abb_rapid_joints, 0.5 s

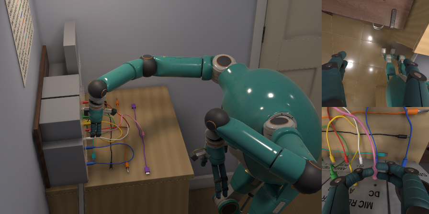R joints 108 49 -66 64 78 -98 -45, 659 -212 129, 12 -15 -98, 12 98 -13, 3, tips 0 -11 130, 12 8 132, -12 9 132. L joints 111 101 -55 123 -60 105 -35, 366 311 261, 0 0 -100, 0 -100 0, 126, tips 0 75 145, 12 -74 147, -12 -74 147. Torso joints 402. Base. Camera 847 1272 1305, -25 -77 -58, -95 31 -1
T_ROB_R: MoveAbsJ [108.1,48.6,-65.8,64.4,78.1,-97.6,-45.3], vmax, fine, tool0;
T_ROB_R: g_MoveTo 3.1;
T_ROB_R: Set_thumb [0.0,-11.4,129.8];
T_ROB_R: Set_index [11.5,8.5,131.6];
T_ROB_R: Set_middle [-11.5,9.2,131.5];
T_ROB_L: MoveAbsJ [111.3,100.8,-54.7,122.6,-60.5,105.0,-35.4], vmax, fine, tool0;
T_ROB_L: g_MoveTo 126.1;
T_ROB_L: Set_thumb [0.0,75.1,145.4];
T_ROB_L: Set_index [11.5,-74.0,146.6];
T_ROB_L: Set_middle [-11.5,-74.0,146.6];
Set_torso [401.8];
Set_base [0.0,0.0,0.0];

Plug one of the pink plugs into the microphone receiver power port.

T_ROB_R: MoveAbsJ [110.0,45.0,-66.2,55.2,78.9,-99.2,-51.5], vmax, fine, tool0;
T_ROB_R: g_MoveTo 0.0;
T_ROB_R: Set_thumb [0.0,6.7,116.7];
T_ROB_R: Set_index [11.5,-7.5,121.4];
T_ROB_R: Set_middle [-11.5,-7.8,121.4];
Set_base [0.1,0.0,0.0];
